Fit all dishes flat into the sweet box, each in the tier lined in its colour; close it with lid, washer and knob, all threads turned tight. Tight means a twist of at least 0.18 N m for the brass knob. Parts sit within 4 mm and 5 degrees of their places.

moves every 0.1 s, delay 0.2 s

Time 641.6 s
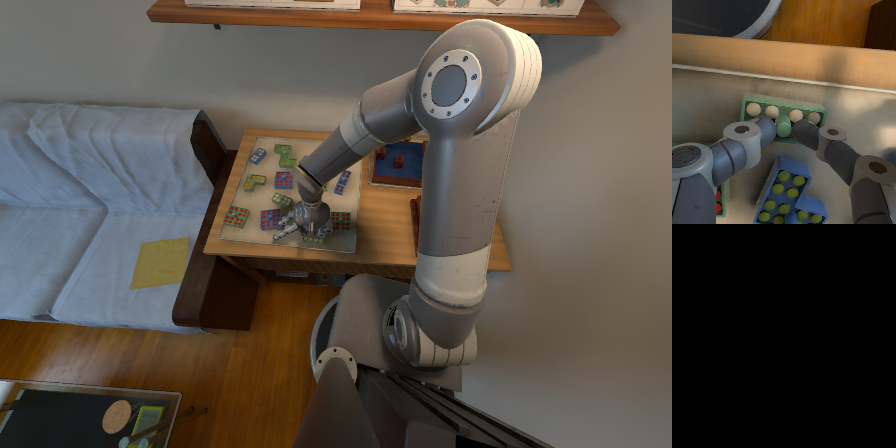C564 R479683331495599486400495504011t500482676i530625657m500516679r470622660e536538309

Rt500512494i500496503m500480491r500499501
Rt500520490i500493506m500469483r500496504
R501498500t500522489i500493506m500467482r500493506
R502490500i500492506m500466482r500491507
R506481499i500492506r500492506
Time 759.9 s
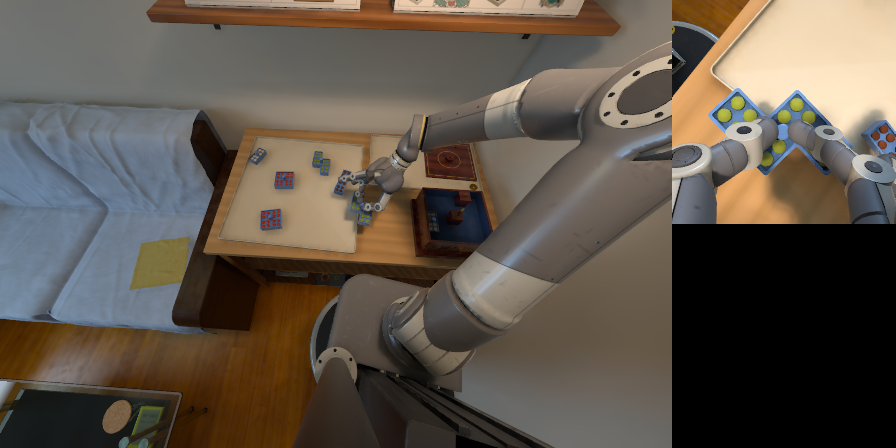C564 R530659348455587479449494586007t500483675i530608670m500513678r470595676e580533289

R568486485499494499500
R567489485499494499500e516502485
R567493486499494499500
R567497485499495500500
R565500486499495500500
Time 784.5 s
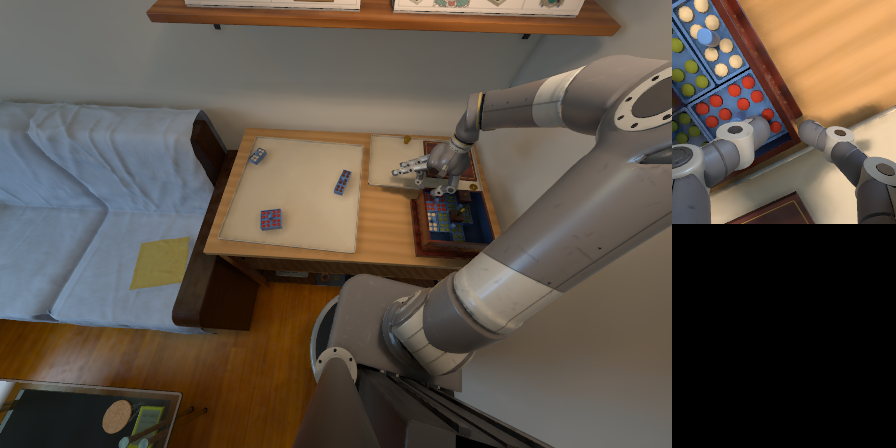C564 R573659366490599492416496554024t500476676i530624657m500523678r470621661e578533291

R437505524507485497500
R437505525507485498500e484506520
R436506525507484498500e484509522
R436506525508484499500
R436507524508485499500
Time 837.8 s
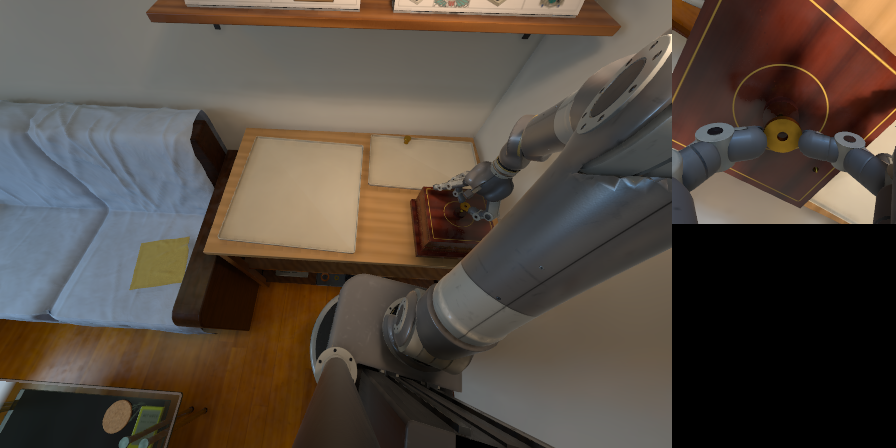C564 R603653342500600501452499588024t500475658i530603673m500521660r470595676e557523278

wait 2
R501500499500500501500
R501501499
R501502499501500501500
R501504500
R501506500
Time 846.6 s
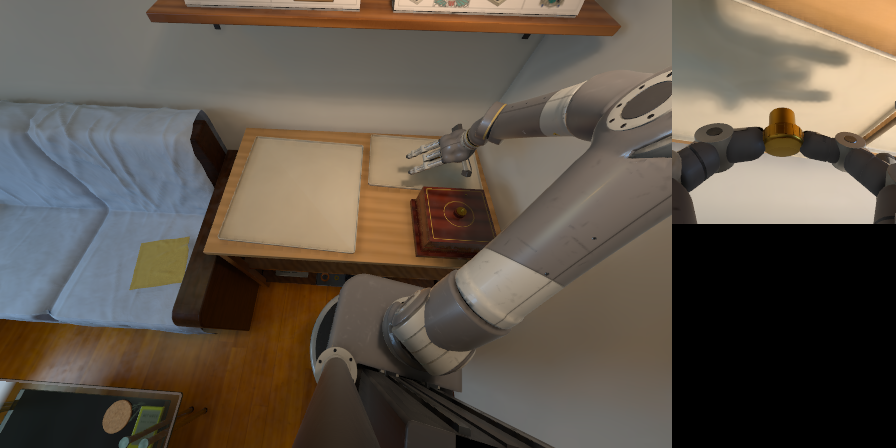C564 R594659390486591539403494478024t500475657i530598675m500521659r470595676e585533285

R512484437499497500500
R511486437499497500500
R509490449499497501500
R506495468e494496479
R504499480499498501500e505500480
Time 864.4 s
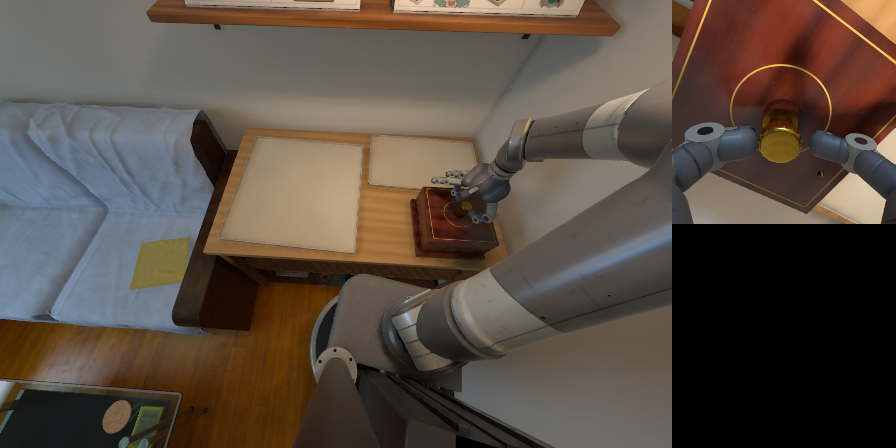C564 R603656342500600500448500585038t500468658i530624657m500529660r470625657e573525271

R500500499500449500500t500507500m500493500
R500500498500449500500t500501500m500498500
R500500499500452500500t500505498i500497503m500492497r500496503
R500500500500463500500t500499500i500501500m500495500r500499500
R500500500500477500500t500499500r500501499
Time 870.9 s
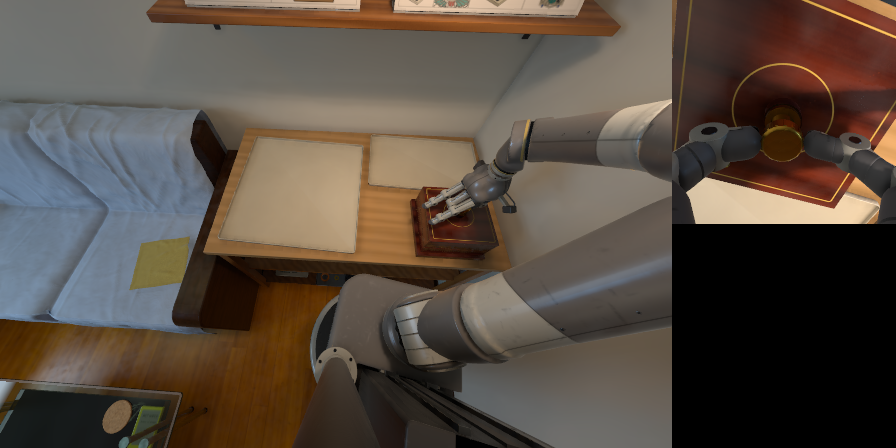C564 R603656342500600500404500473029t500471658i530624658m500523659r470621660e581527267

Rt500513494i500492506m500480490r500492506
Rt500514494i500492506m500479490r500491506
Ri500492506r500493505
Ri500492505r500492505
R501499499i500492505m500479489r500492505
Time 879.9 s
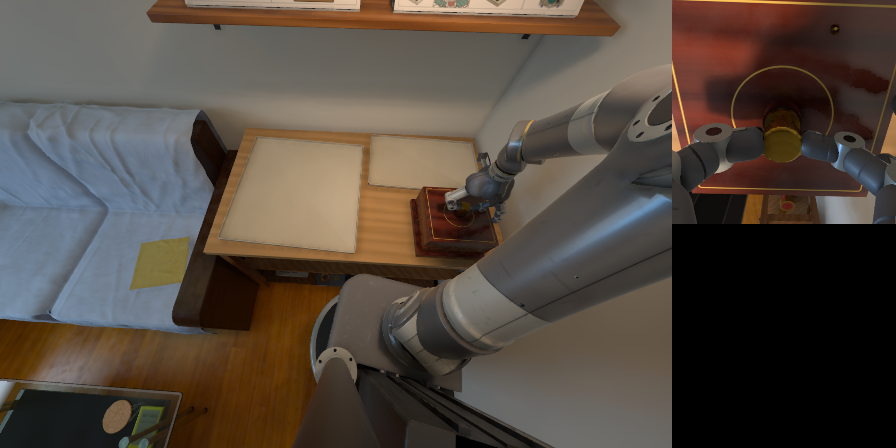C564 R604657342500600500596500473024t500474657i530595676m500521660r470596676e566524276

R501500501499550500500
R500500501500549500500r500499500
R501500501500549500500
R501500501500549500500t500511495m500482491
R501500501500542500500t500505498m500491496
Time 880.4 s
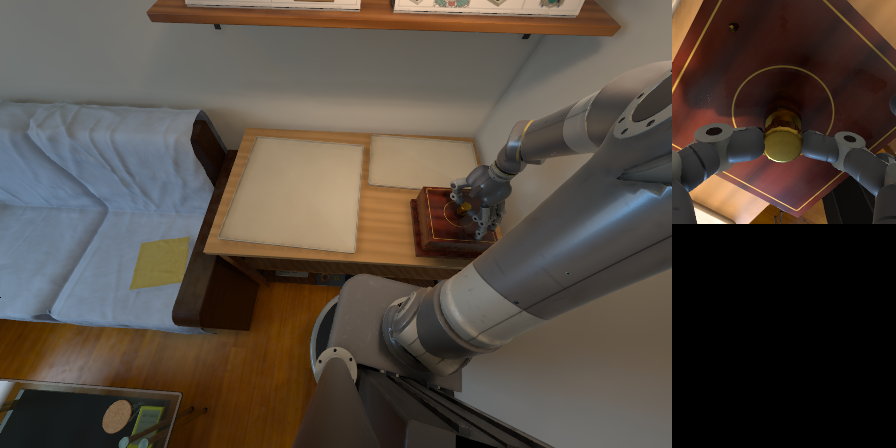C564 R603657342500600500535500406024t500474657i530594676m500521660r470594677e564524277

R501500501500531500500t500499500m500499500
R501500501500518500500t500498500m500501500
Rt500497500m500502500
Rt500496500m500502499
Rt500494500i500510495m500505499r500510495
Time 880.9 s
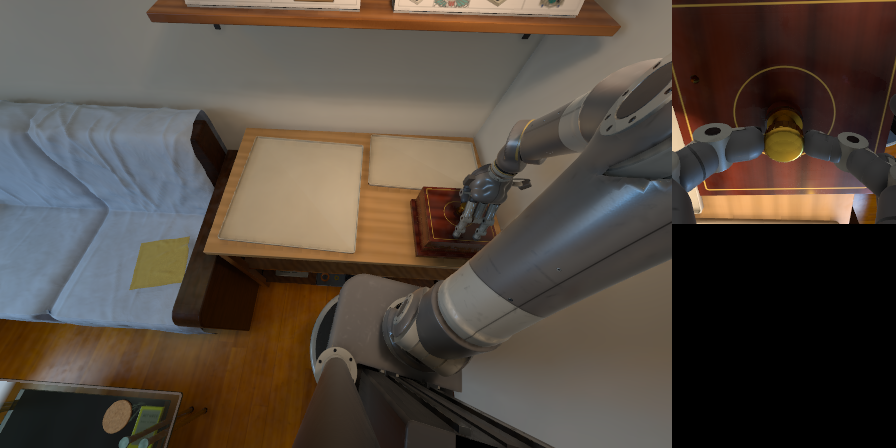C564 R603656342500600501486501401029t500473657i530594676m500525661r470594676e562524278

R500501500499500500500t500497500i500517491m500505499r500517491
Ri500517491m500504500r500517490
R500500500500498500500i500516490r500516489
R500499499500490500500i500514489m500500501r500515489
R500499499500480500500t500500501i500511491
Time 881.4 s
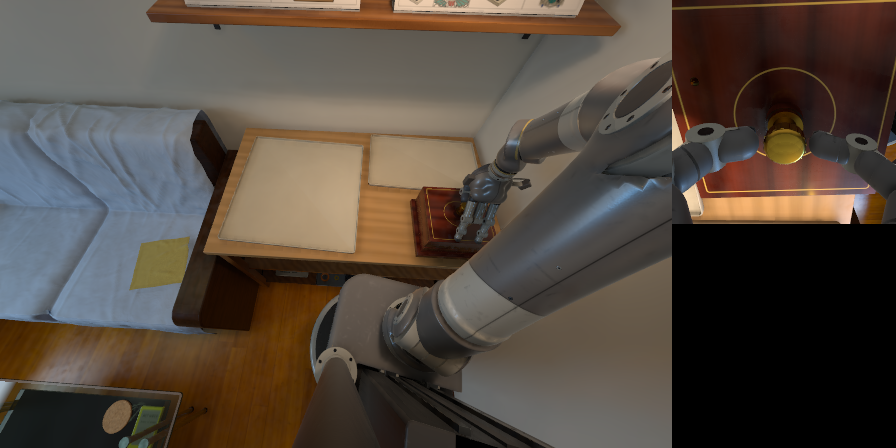C564 R603657342500600500487500401038t500469657i530612667m500530660r470612666e562524278

R500500500500467500500i500508494r500507495
R500500500500456500500r500502498
R500500500500451500500
R500500500500451500500r500502498e507501496
R500500500500451500500
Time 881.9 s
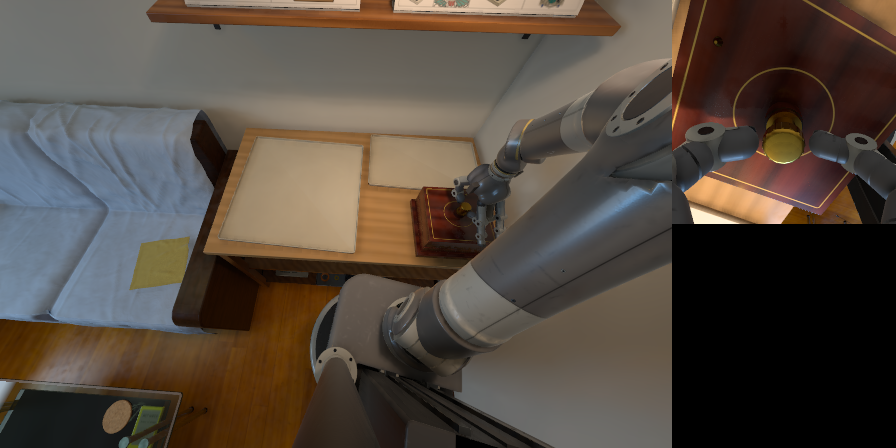C564 R603656342500600500551500414038t500468658i530625657m500530661r470622659e564524277

R501500500500451500500r500504496
R500500501500451500500
R500500501500451500500
R500500500500450500500r500504496
R500499500499450500500
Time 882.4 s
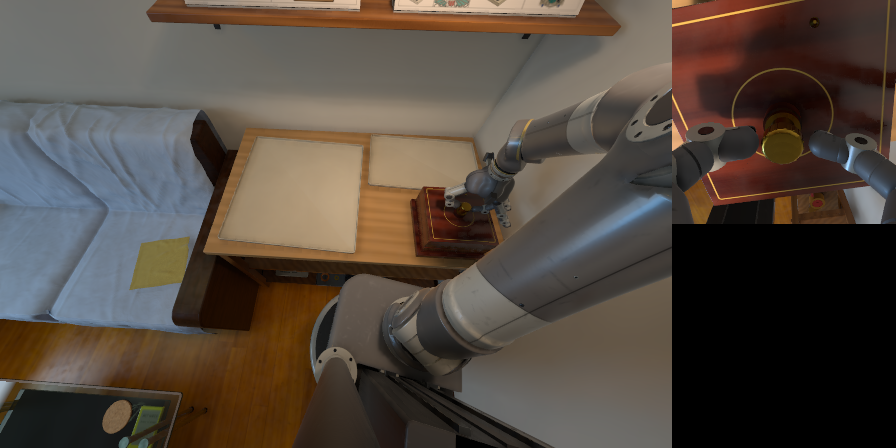C564 R604656342501600500600499491038t500468658i530624657m500530661r470622660e566524275

R500499501499449500500t500505500m500494500r500503497
R500500501500449501500e508501496
R500500500500452501500
R501500500500463500500t500499500m500494500
R500500501500476500500m500494500
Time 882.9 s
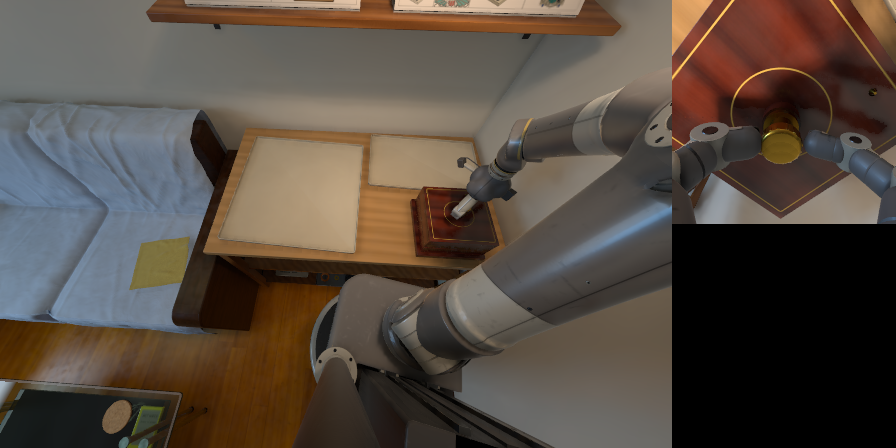C564 R603656342500600500565500576030t500472658i530624657m500524660r470621660e570524274

R500500500500489500500m500494500
Rt500503498i500499501m500495497r500503497
R500500500500500500500t500510496i500495504m500488493r500499500
Rt500515493i500493506m500480487r500496503
Ri500493506m500479487r500494505
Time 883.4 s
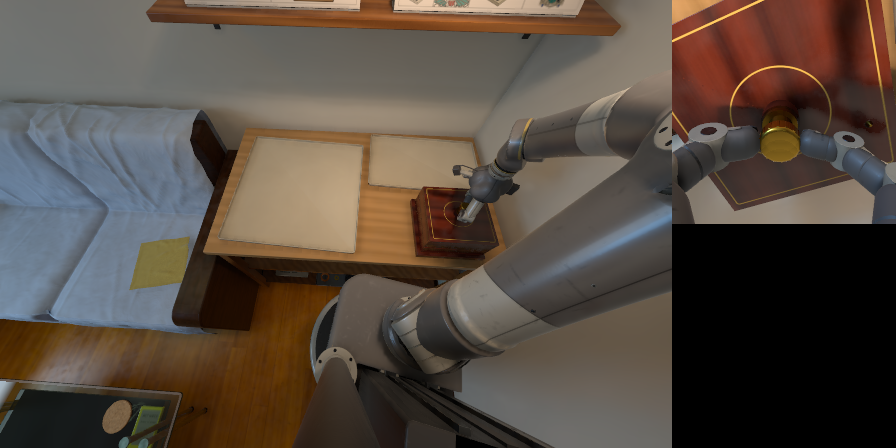C564 R603656342500600500546500589026t500471658i530623658m500521660r470619662e570525274

Rt500515494i500492506m500478488r500495504
R500499500500501500500i500492506r500496503
R500499500500505500500i500492506
R500499500500510500500i500492505r500497502
R500499500500516500500
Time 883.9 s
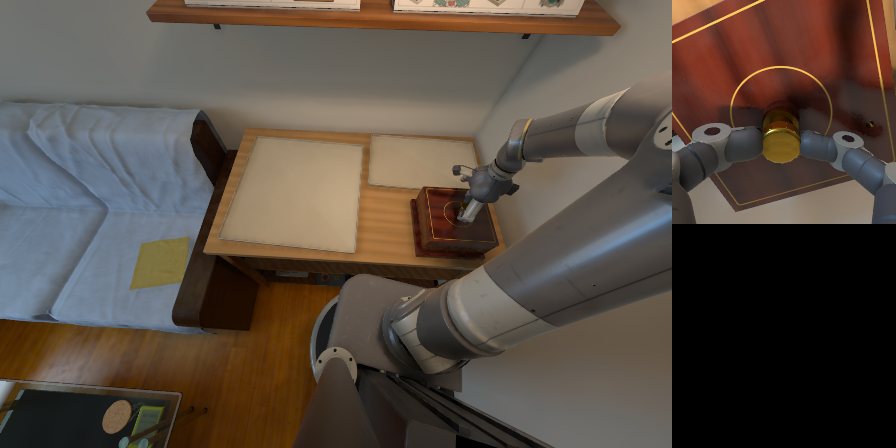C564 R603656342500600500549500587024t500473658i530612667m500520660r470611669e570524274

R501499500500522500500
R501500500500525500500i500494503r500499501
R500500500500525500500i500493504r500498501
R500499500500524500500r500499500
R500499500500524500500i500495502
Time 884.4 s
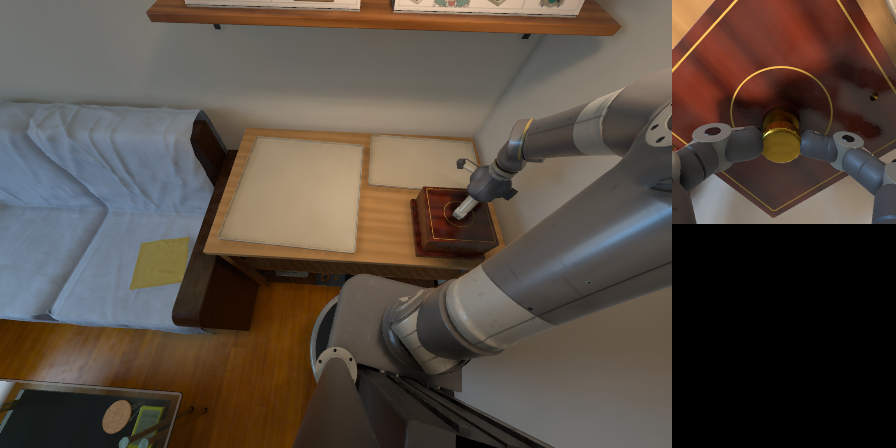C564 R604656342500600500579500561024t500473658i530602673m500520660r470608671e569524275

R500499500500525499500
R500499500500525499500
R500500500500525500500i500497501m500477487
R500500500500523500500
R500499501500517500500
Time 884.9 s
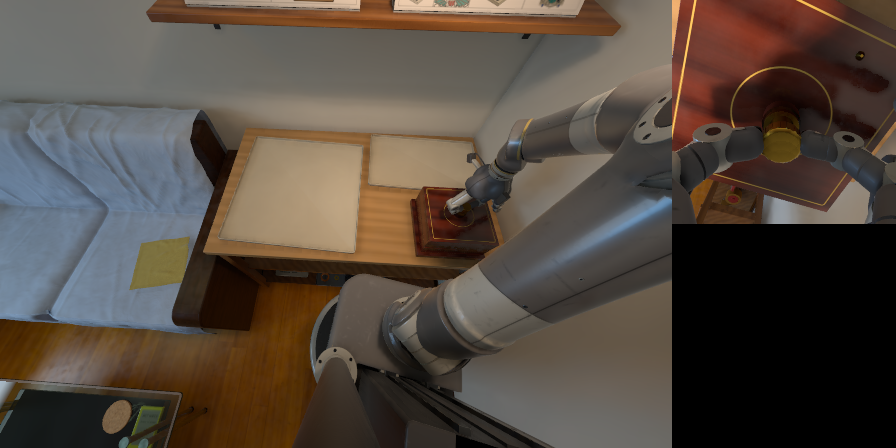C564 R604656342500600500598500518024t500473658i530596675m500521660r470602674e567524275

R500499501500511500500
R500500501500508500500
R500500500500500500500
hold
hold
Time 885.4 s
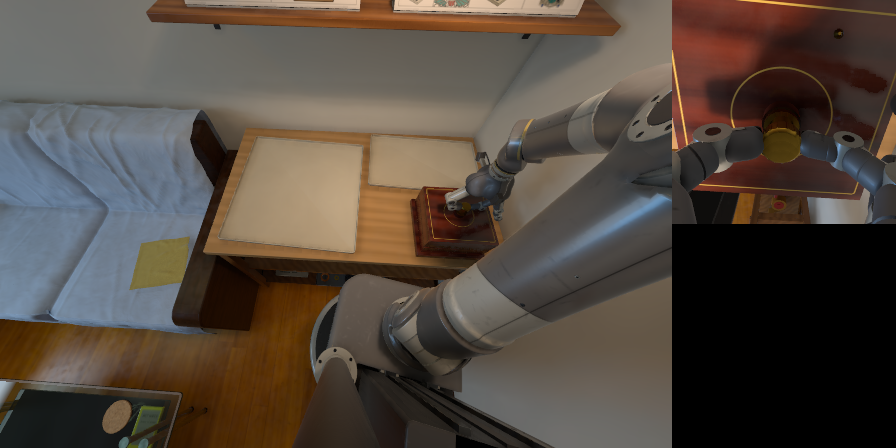C564 R604656342500600500600500499024t500473658i530594676m500521660r470602674e566524276

hold
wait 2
R499500501500502500500
R499501501500505500500
R499501501500509500500
R499500501500512500500
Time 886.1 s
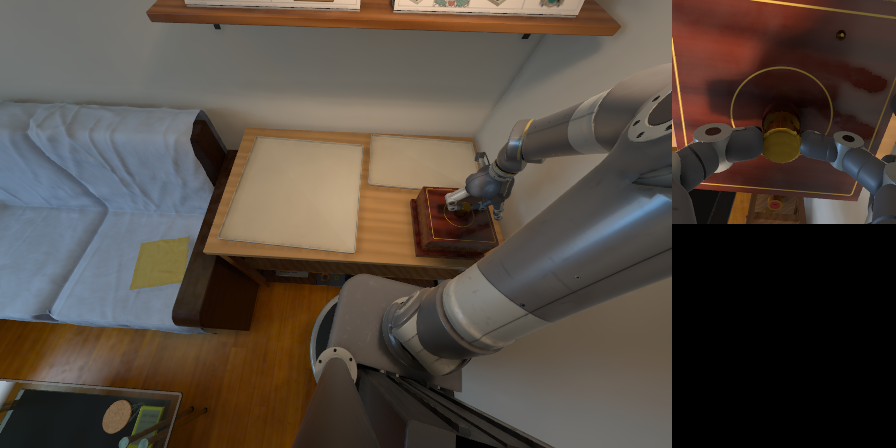C564 R604656342500600500600500498024t500473658i530594676m500521660r470602674e566524276

R499500501500513500500
R499501501500513500500
R499500501500510500500
R499500501500507500500
hold
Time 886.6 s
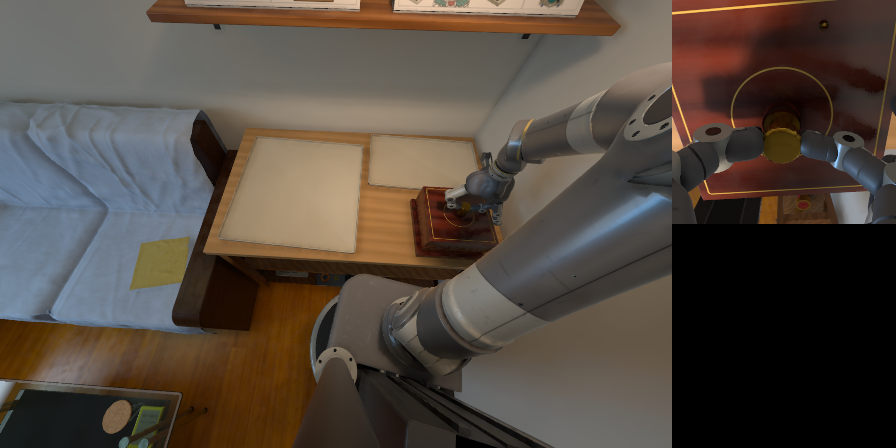C564 R604656342500600500597500477024t500474658i530594676m500521660r470602674e566524276

hold
R500500500500500500500
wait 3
Rt500511495m500480489r500506497
Rt500505498m500491496r500502499
Rt500499500m500500501r500499500
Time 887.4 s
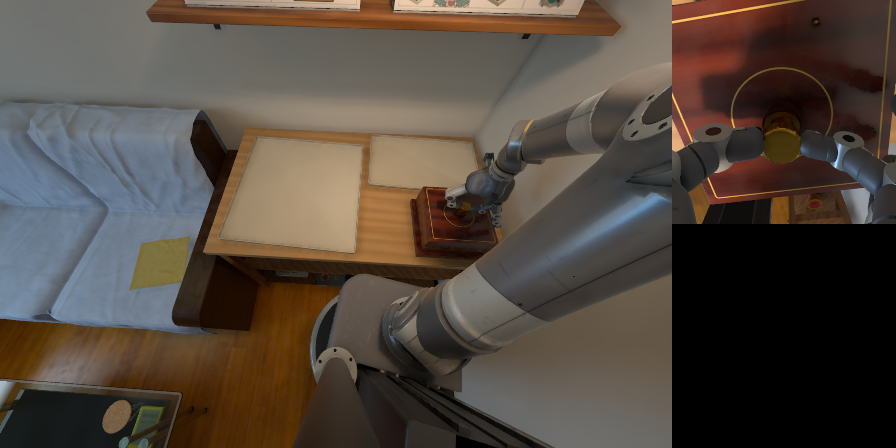C564 R604656342500600500597500474024t500474658i530594676m500521660r470602674e565524276

Rt500498500m500501500
Rt500497500m500502500r500498501
Rt500496500m500503499
Rt500490501i500513494m500511499r500510494
Rt500493500i500517491m500511499r500515490
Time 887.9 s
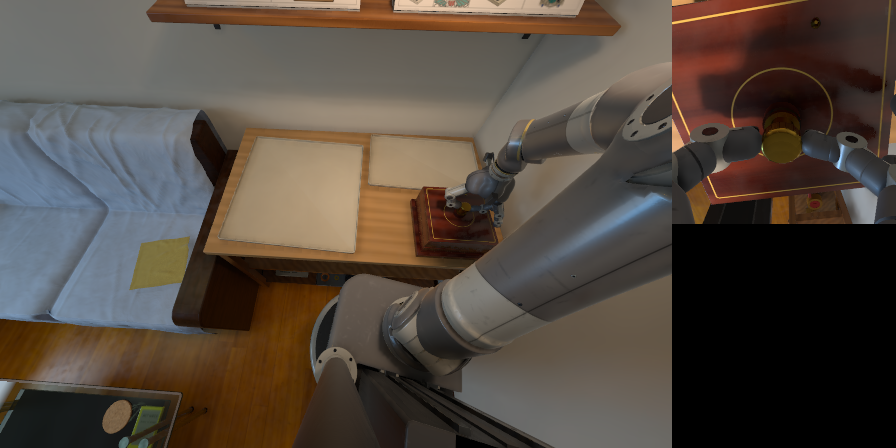C564 R604656342500600500597500474030t500470658i530594676m500524660r470602674e565524276

Rt500497500i500517490m500507500r500512492
Ri500516489r500508494
Ri500514489r500506495
R500498500i500511492m500499500r500505495
R499495500500501500500i500506495r500505496
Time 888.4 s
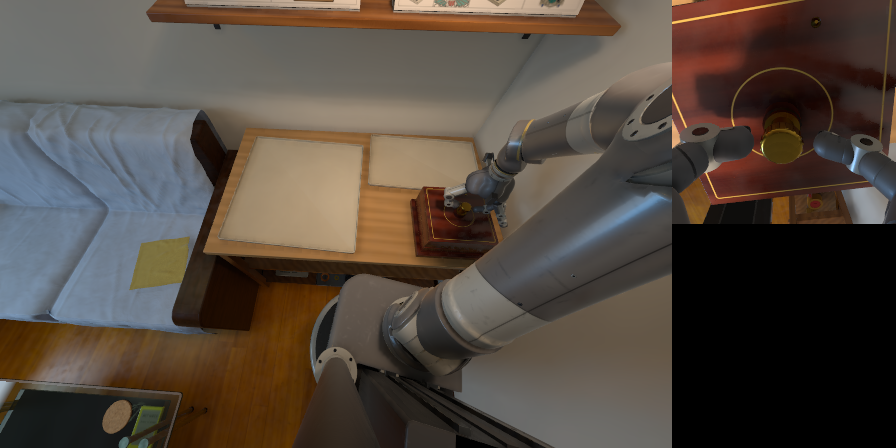C564 R604656342500600500597500474045t500465658i530618662m500533660r470616664e566524276

R499485500r500505496
R500474500t500498500i500501499m500502500
R500465499t500495507m500510513r500505496
R498462497t500489516m500509515r500504496
R494466492499500501500t500489516
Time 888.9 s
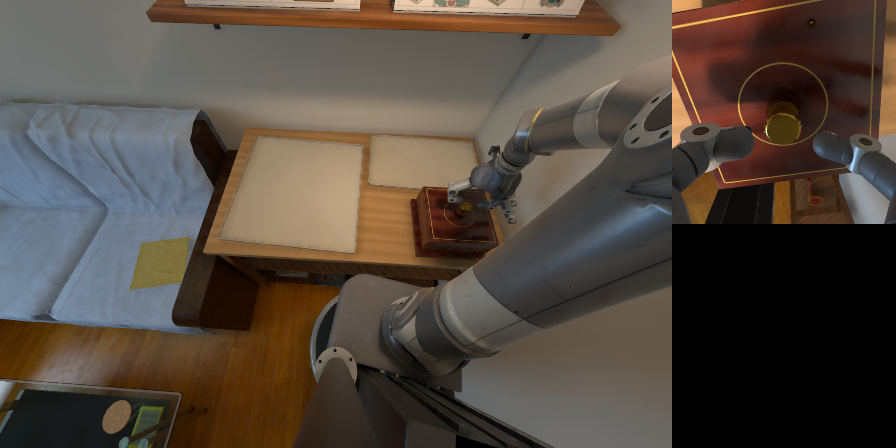C564 R603646342501600501596500473049t500464659i530624657m500536663r470621660e561522271

R490474486t500492510m500504506r500504497
R488485481t500495504m500503503r500505496
R486494478t500499501r500503497
R485499478t500501499
R487500481
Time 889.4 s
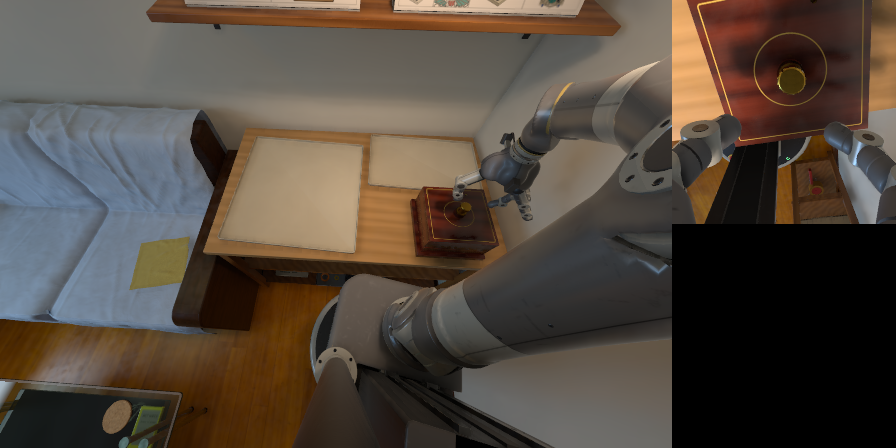C564 R598634333500600500596500473072t500450676i530625657m500545677r470625657e550519260

R491500487r500503497
R495501493
R498500497
R500500499
hold
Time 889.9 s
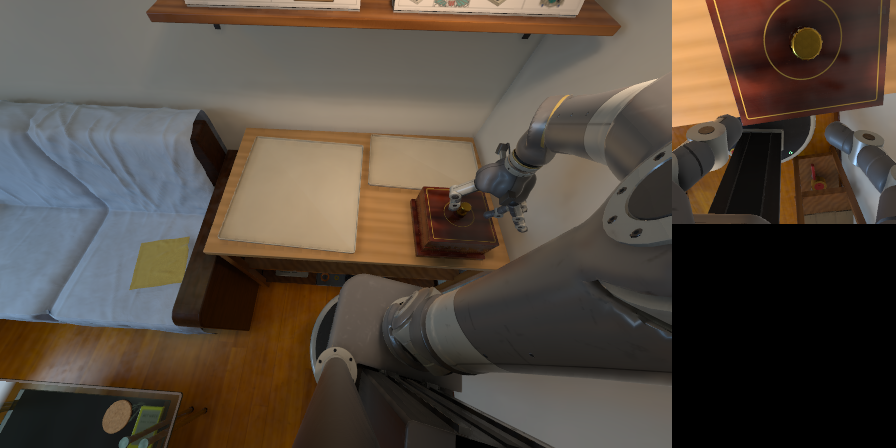C564 R594634327500600500596500473070t500452675i530625657m500546677r470622659e545519255

hold
R500500500
hold
hold
hold
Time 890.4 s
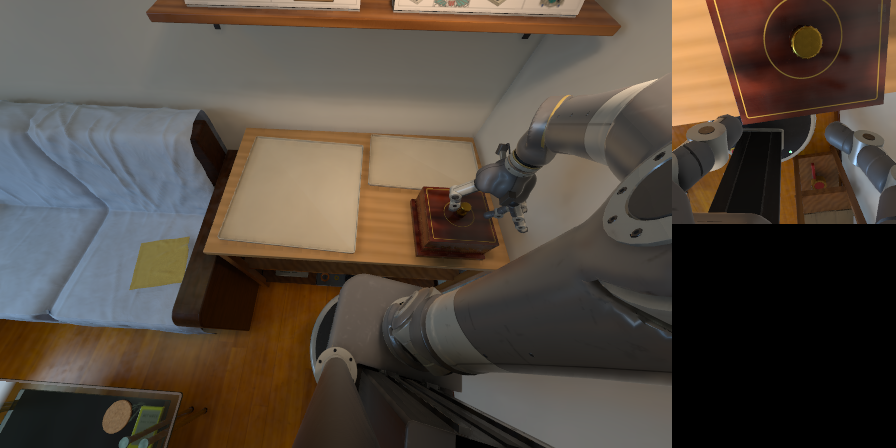C564 R594634327500600500596500473070t500452675i530625657m500546677r470622659e545519255

hold
hold
hold
hold
hold
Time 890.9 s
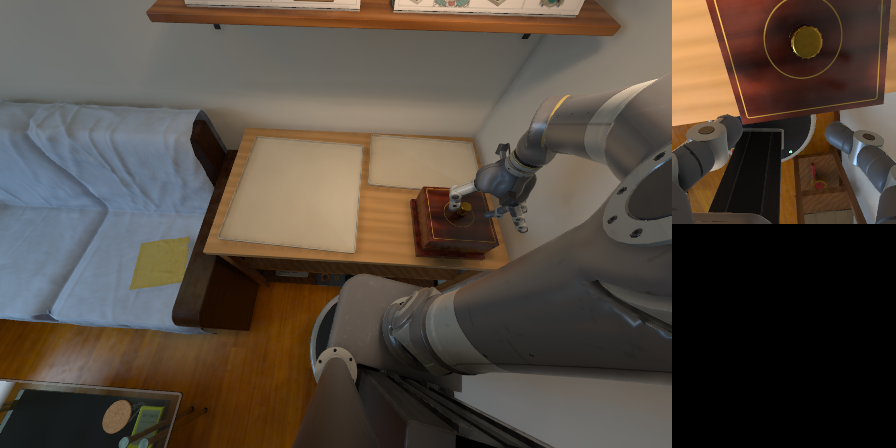C564 R594634327500600500596500473070t500452675i530625657m500546677r470622659e545519255

done
